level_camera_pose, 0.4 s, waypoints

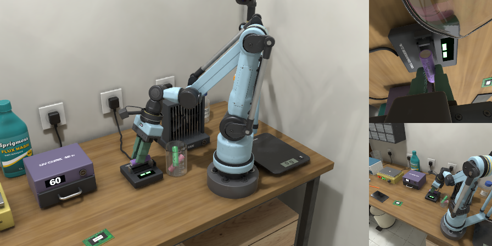R -149 662 1024, -32 93 -20, 54 0 -84, 17. Camera 738, 0 47 88, 100 1 0
R463665506468593480554500416017

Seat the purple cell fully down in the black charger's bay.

R463669506469593480554500416000
